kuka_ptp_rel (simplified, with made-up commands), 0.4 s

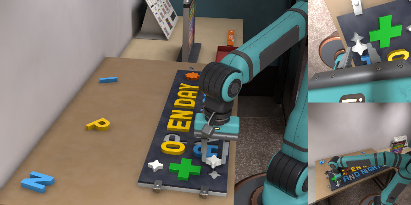R joints -47 -15 119 -1 76 142, 357 319 60, 1 -1 -100, 100 -8 1, 41. Base. Camera 418 1253 718, 9 -88 -47, -99 -10 0

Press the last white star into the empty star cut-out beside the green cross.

PTP_REL {A1 -0.56, A2 0.32, A3 -0.04, A4 -0.01, A5 -0.28, A6 0.57}
GRIP(31.2)
